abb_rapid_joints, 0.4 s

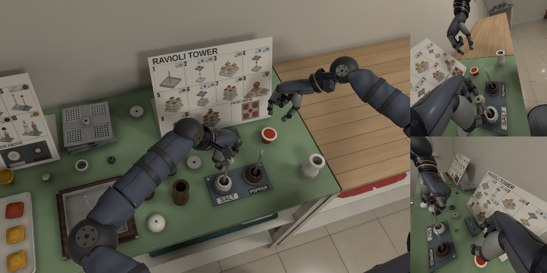R joints 93 50 -90 76 125 -62 -13, 601 -201 207, -29 35 -89, 77 64 0, 16, tips 15 25 124, 15 69 126, 6 43 74, -10 40 66, -21 39 59. L joints 88 30 -87 89 107 -58 0, 519 -9 167, -30 -12 -95, -48 88 4, 12, tips 17 -27 107, 18 -65 108, 6 -44 65, -10 -43 57, -22 -42 52. Torso joints 707. Base. Camera 158 266 1015, 46 -24 -85, -35 -93 7
T_ROB_R: MoveAbsJ [92.9,49.7,-89.8,75.7,125.3,-62.4,-12.5], vmax, fine, tool0;
T_ROB_R: g_MoveTo 15.7;
T_ROB_R: Set_thumb [14.9,25.4,124.4];
T_ROB_R: Set_index [14.8,68.9,125.7];
T_ROB_R: Set_middle [6.1,43.3,73.8];
T_ROB_R: Set_ring [-9.5,40.2,66.0];
T_ROB_R: Set_little [-21.1,39.2,59.3];
T_ROB_L: MoveAbsJ [88.4,29.6,-87.0,89.4,107.3,-57.9,-0.2], vmax, fine, tool0;
T_ROB_L: g_MoveTo 12.4;
T_ROB_L: Set_thumb [17.2,-27.4,106.7];
T_ROB_L: Set_index [17.9,-65.2,107.9];
T_ROB_L: Set_middle [6.2,-44.4,64.6];
T_ROB_L: Set_ring [-10.4,-42.6,57.1];
T_ROB_L: Set_little [-21.8,-41.5,52.3];
Set_torso [707.1];
Set_base [0.0,0.0,0.0];

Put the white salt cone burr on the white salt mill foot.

T_ROB_R: g_MoveTo 15.0;
T_ROB_R: Set_thumb [14.8,25.5,124.4];
T_ROB_R: Set_index [14.6,68.4,125.6];
T_ROB_R: Set_middle [5.9,43.1,73.6];
T_ROB_R: Set_ring [-9.6,40.2,66.1];
T_ROB_R: Set_little [-21.0,39.1,59.3];
T_ROB_L: MoveAbsJ [87.3,30.8,-87.8,92.2,104.8,-55.7,0.9], vmax, fine, tool0;
T_ROB_L: g_MoveTo 0.0;
T_ROB_L: Set_thumb [16.9,-29.3,105.4];
T_ROB_L: Set_index [18.5,-60.9,106.3];
T_ROB_L: Set_middle [6.2,-44.4,64.5];
T_ROB_L: Set_ring [-10.6,-42.9,56.9];
T_ROB_L: Set_little [-21.4,-41.5,52.4];
